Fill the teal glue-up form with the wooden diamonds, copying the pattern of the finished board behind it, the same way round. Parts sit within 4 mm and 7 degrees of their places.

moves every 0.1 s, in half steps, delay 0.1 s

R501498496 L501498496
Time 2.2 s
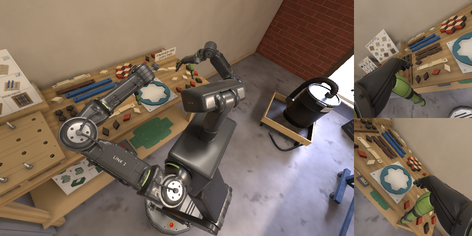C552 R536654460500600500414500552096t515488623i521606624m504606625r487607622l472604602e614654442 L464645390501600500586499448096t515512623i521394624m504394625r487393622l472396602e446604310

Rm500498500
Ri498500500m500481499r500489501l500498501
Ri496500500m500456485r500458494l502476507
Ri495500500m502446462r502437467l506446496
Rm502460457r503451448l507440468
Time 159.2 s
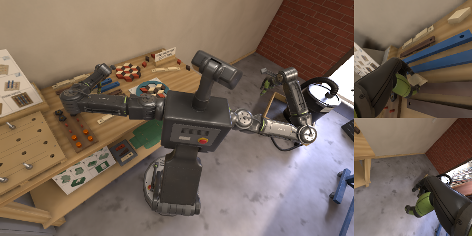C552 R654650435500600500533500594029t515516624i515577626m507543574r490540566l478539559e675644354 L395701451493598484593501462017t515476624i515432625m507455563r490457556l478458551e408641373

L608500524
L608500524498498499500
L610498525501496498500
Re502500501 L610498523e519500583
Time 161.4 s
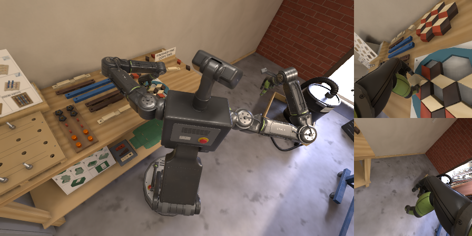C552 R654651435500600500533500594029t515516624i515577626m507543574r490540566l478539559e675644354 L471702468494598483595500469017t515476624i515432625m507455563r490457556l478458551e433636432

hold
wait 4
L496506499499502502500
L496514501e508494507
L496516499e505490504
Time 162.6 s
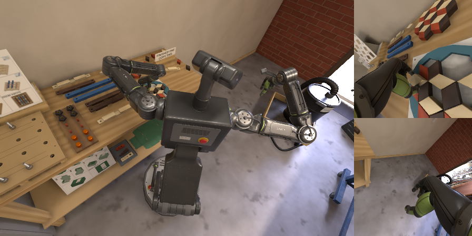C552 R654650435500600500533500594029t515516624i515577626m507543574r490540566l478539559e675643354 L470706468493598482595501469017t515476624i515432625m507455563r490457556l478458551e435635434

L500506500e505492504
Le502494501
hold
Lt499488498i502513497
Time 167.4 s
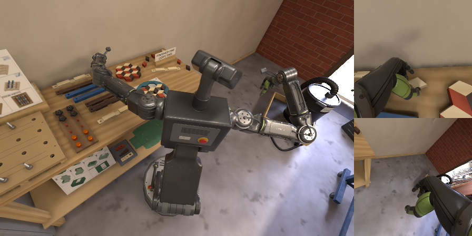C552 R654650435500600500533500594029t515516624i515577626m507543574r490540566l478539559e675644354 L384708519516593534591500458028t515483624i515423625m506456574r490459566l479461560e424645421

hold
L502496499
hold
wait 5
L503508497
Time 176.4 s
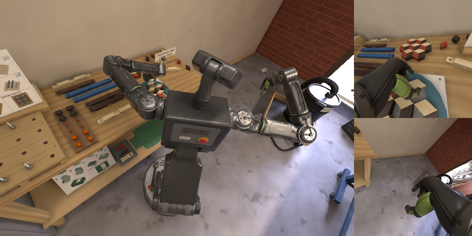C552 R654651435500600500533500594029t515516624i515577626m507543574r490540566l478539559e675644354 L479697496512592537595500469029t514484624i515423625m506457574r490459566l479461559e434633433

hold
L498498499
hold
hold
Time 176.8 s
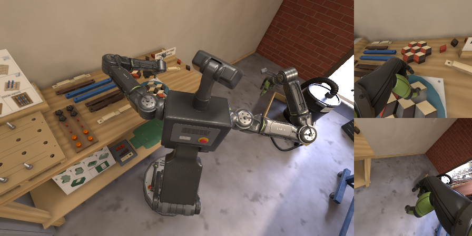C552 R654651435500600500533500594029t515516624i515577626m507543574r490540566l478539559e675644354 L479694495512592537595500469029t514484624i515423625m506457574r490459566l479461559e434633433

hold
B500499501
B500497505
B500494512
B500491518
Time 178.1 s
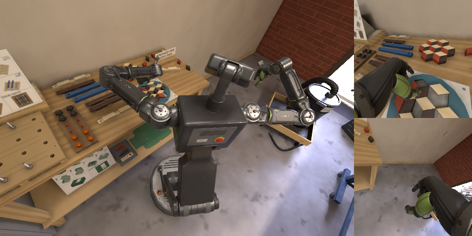C552 R651650461500600500508500600029t515516624i515577626m507543574r490540566l478539559e692644388 L467694476502592539600500494029t514484624i515423625m506457574r490459566l479461559e439633404

B501466564
B501463568
B501461572
B501460575
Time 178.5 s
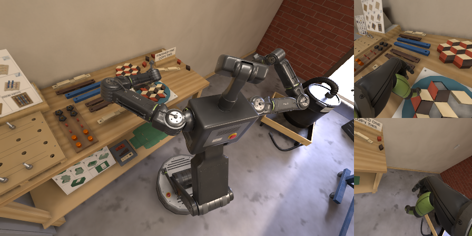C552 R645650479500600500491500600029t515516624i515577626m507543574r490540566l478539559e697644410 L461694461496592539599500511029t514484624i515423625m506457574r490459566l479461559e445633388

B501458578
B501457580
B501455583
B502455584
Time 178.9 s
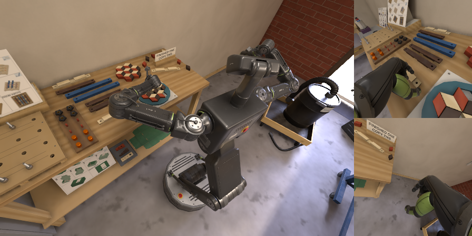C552 R631650502500600500464500593029t515516624i515577626m507543574r490540566l478539559e699644454 L459694436485592536593500537029t514484624i515423625m506457574r490459566l479461559e464633359

B502454585
B502454586
B502453587
B502454586
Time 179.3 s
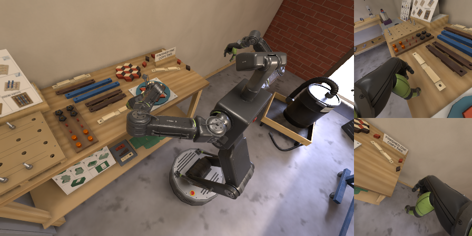C552 R612650521500600500442500581029t515516624i515577626m507543574r490540566l478539559e690644492 L462694413477592531580500560029t514484624i515423625m506457574r490459566l479461559e487633340

B502454585
B502455584
B501455583
B501456581
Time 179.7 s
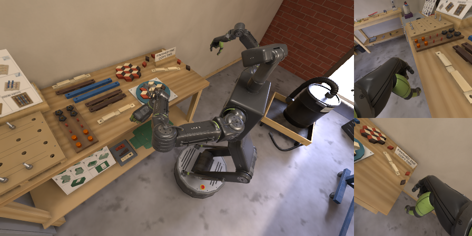C552 R588651534500600500423500564029t515516624i515577626m507543574r490540566l478539559e671644525 L471694392469592524562500578029t514484624i515423625m506457574r490459566l479461559e514633327

B501457579
B502459576
B501461573
B501463569
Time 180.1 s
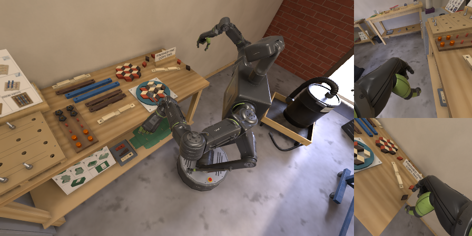C552 R568651540500600500412500547029t515516624i515577626m507543574r490540566l478539559e654644546 L482694377465592518545500589029t514484624i515423625m506457574r490459566l479461559e534633323

B501464566
B501466562
B500469557
B500472553
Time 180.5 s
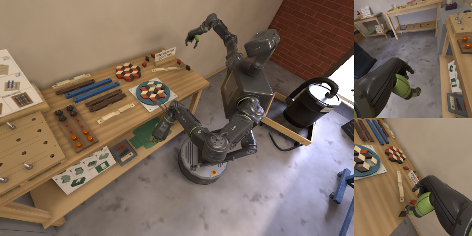C552 R545651542500600500404500527029t515516624i515577626m507543574r490540566l478539559e624644568 L496694364462592510525500597029t514484624i515423625m506457574r490459566l479461559e562633322

B500475548
B500477543
B500480537
B500483531
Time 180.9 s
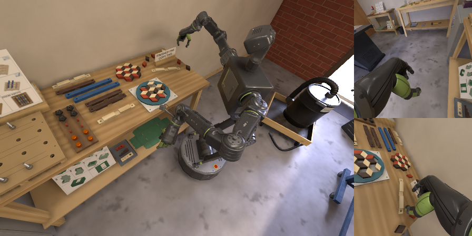C552 R533651540500600500401500515029t515516624i515577626m507543574r490540566l478539559e610644575 L505694357461592505513500599029t514484624i515423625m506457574r490459566l479461559e574633324

B500486526
B500489520
B499492514
B499496508
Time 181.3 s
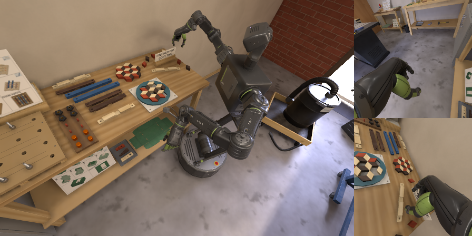C552 R525651539500600500400500507029t515516624i515577626m507543574r490540566l478539559e598644580 L511694354461592502505500600029t514484624i515423625m506457574r490459566l479461559e584633327

hold
hold
hold
hold
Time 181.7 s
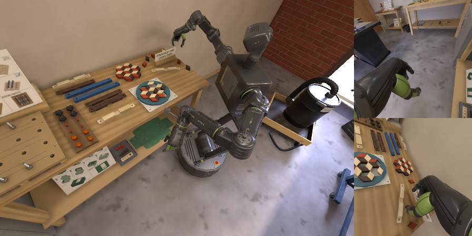C552 R524650538500600500400500507029t515516624i515577626m507543574r490540566l478539559e597644580 L512694354461592502505500600029t514484624i515423625m506457574r490459566l479461559e585633327

hold
hold
hold
hold
R510514503500490500500 L511486493499508498500
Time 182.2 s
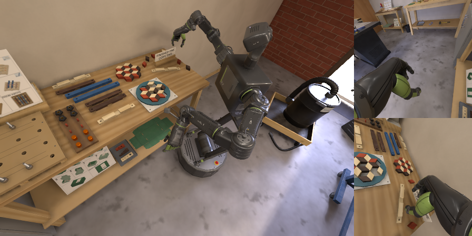C552 R524651539500600500400500507029t515516624i515577626m507543574r490540566l478539559e597644580 L512694354461592502505500600029t514484624i515423625m506457574r490459566l479461559e584633327

R515530511500480500500 L522472488500518494500
R527542521499472502500 L539462481499526489500
R537548528499464502500 L552458472497532489500
R543554532500462500500 L562454467497534489500
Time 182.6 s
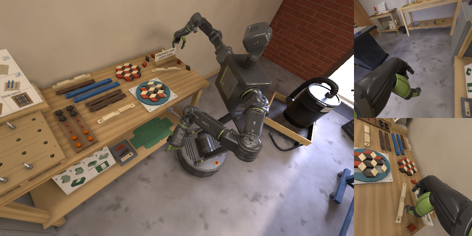C552 R528658542500600500400500491029t515516624i515577626m507543574r490540566l478539559e610650580 L518689351467594506519500598029t514484624i515423625m506457574r490459566l479461559e596630321

R544560534500462500500e574544485 L567450464498536487500
R542566534500462500500e568546481 L567448464496536486500
R540568533500462500500e563540479 L565446463493534488500
R540570535502462501500e554534479 L565444465493534489500
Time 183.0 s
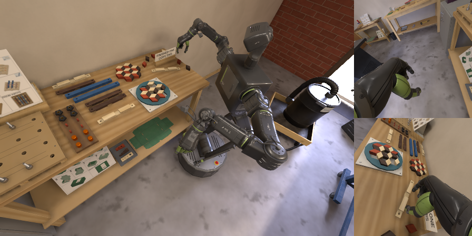C552 R537672549500600500407500463029t515516624i515577626m507543574r490540566l478539559e624659576 L532678344478597511544500590029t514484624i515423625m506457574r490459566l479461559e618632315

R540570535502460501500e546530478 L567444466493534489500
R540570535500460500500e539526481 L567444466491534489500
R540568535500462500500e531522482 L564444467491536489500
R541568536502462501500 L566448468491536489500
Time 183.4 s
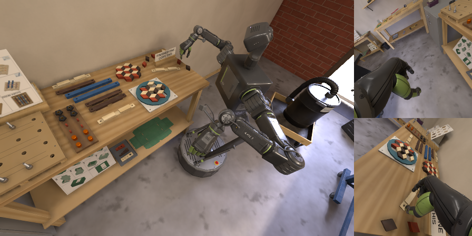C552 R546687557500600499422500438029t515516624i515577626m507543574r490540566l478539559e633665572 L547666337488599510566501576029t514484624i515423625m506457574r490459566l479461559e636638314

R540564535502462501500 L565450465489534488500
R538558532500462500500 L562456469488534490500
R534552531500462500500 L552458474488534492500
R527546523500468500500e496508499 L537464480490530493500
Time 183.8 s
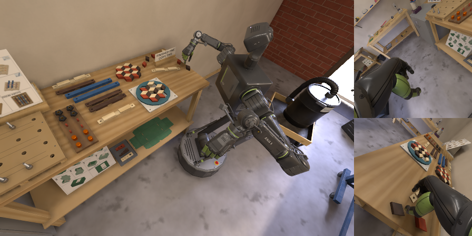C552 R554700565500600499442499419029t515516624i515577626m507543574r490540566l478539559e636667570 L561655330496600504583501556029t514484624i515423625m506457574r490459566l479461559e646645316

R516538515502474499500e494508500 L523470486494522494500
R506522508502486499500 L511484493497512497500
hold
R498498499500500500500
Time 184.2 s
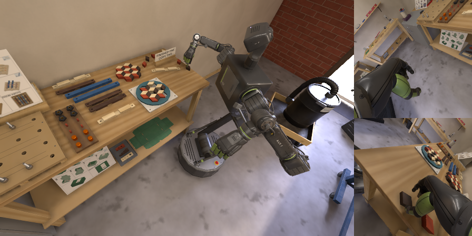C552 R558707568500600500455500411029t515516624i515577626m507543574r490540566l478539559e635668570 L566650328499600500590500544029t514484624i515423625m506457574r490459566l479461559e647646317

hold
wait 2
R496500499 L496500499
R494500500 L494500500
L494500500
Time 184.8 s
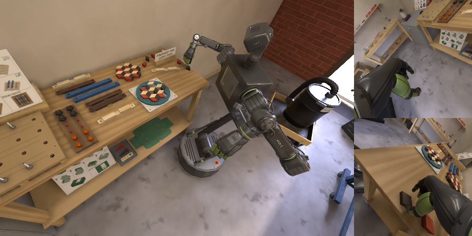C552 R557707568500600500455500411029t515516624i515577626m507543574r490540566l478539559e635668570 L566650328499600500590500544029t514484624i515423625m506457574r490459566l479461559e647645316

hold
hold
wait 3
R502506501
R506514502t500501500i500499500
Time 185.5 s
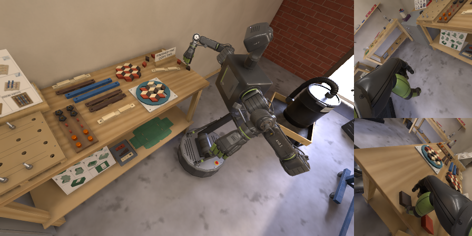C552 R557707568500600500455500411029t515516624i515577626m507543574r490540566l478539559e635668570 L566651328499600500590500544029t514484624i515423625m506457574r490459566l479461559e647645316

R506522502t501505499i501494499
R502524501t500505500i500494500
R498518499500498500500t500509500i500495500
R497510497t500503500i500496500
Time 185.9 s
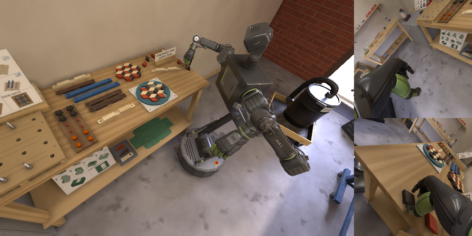C552 R558712568500600500455500411022t515521624i515572625m507543574r490540566l478539559e636669569 L566650328499600500590500544029t514484624i515423625m506457574r490459566l479461559e647645316

Rt500503500i500495500
R498500499t500501500i500497500
Rt501507499i501493499m500500499r500501499l501500499
Rt501512497i501489497m500500497r500500497l501500497
R498496499t501512497i502488497r500500497
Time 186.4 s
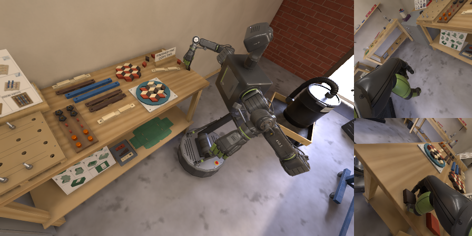C552 R558713568500600500456500410018t515524624i515569626m507543573r490540565l479539559e636669569 L566651328499600500590500544029t514484624i515423625m506457574r490459566l479461559e647645316

R498486499t501513497i502487497m500500497r500500497l501500497
R498470499m500500497r500500497
R494454494500502500500i501487497m500500497l500500498
R484448485500506500500m500500497r500500497l500500498e492492506
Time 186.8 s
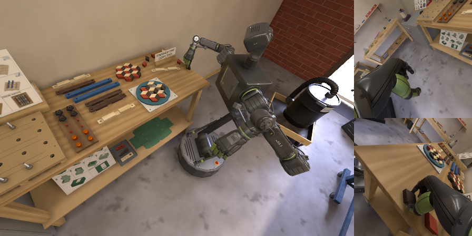C552 R558709568500600500455500410017t515525624i516569625m507544569r490540561l479539555e636667570 L566650328499600500590500544029t514484624i515423625m506457574r490459566l479461559e647645316

R470460468501508498500e483498507
R454478453501508498500m500500497r500501497l500501498
R438490437500508500500
R428498426500510500500m500500497l500501498
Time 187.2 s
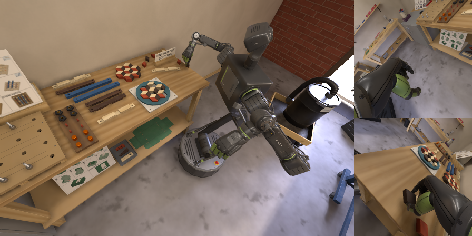C552 R551702560501600500450501413017t515525624i515569625m507544566r490540558l479540553e630666572 L566650328499600500590500544029t514484624i515423625m506457574r490459566l479461559e647645316

R426500421500510500500e448486520
R424498420499510502500m500501498r500501499l500501499e435482520
R424498420499510502500e429474520
R424500420499510502500e419462519
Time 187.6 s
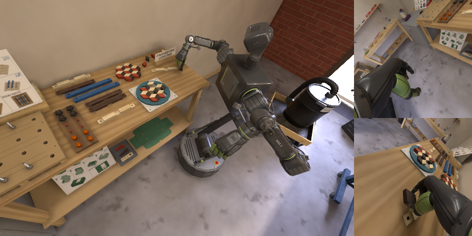C552 R535702543501600500444501417017t515525624i515569625m507544563r490541557l478541551e616661577 L566651328499600500590500544029t514484624i515423625m506457574r490459566l479461559e647645316

R423498422499510502500m500501500r499502499e413444518
R425498423499510502500e405430511
R425498423499510502500e399426503
R425498423501510502500
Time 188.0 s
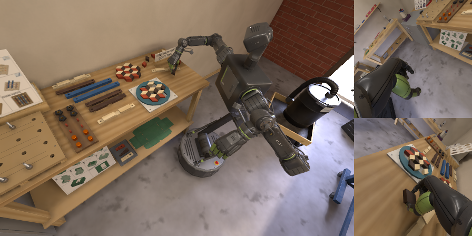C552 R519701526501600500439500421018t515525624i515569625m507545563r490543556l478541551e596647579 L566650328499600500590500544029t514484624i515423625m506457574r490459566l479461559e647645316

R424500420501510502500
R424498420499510502500
R425498423500510500500
R425498425499510502500
